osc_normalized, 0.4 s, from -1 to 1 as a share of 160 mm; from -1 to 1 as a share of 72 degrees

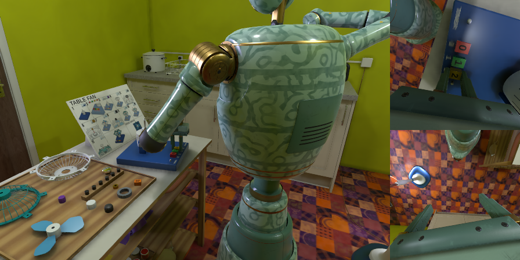R 235 -399 402, 0 0 -100, 57 82 1, 110. L 375 216 53, 0 -1 -100, 63 77 -1, 26. Base. Camera -585 618 573, 82 -42 -38, -46 -89 0

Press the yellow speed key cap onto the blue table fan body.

[0.000, 0.000, 0.000, 0.000, 0.000, 0.000, -1.00, 0.000, -0.001, -0.012, -0.001, 0.002, 0.001, 0.33, 0.000, 0.000, 0.000]
